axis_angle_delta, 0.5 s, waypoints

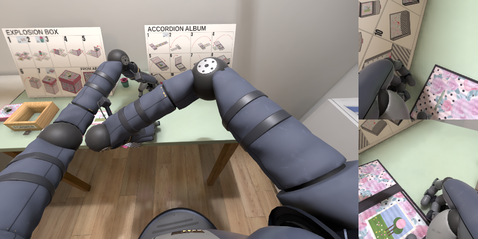R 488 70 5, 55 9 -83, 15 -99 -1, 32, tips 17 13 109, 17 76 107, 6 44 74, -10 40 66, -22 39 59. L 669 36 23, -5 7 -100, -51 85 8, 28, tips 16 -17 107, 16 -77 108, 6 -44 74, -10 -40 67, -22 -39 60. Head -10 50. Camera 124 -13 468, 64 -11 -76, -17 -99 0

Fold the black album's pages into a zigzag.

right position: 0.2 -0.2 -0.7; rotation: -0.81 0.52 -0.28 0.9; thumb: -0.6 0.0 0.1; index: 0.0 0.0 0.0; middle: 0.0 0.0 0.0; ring: 0.0 0.0 0.0; little: 0.1 0.0 0.0
left position: 0.4 -0.2 -0.2; rotation: 0.01 -0.07 1.00 1.8; thumb: 0.0 0.0 0.0; index: 0.0 0.0 0.0; middle: 0.0 0.0 -0.1; little: 0.0 0.0 0.0
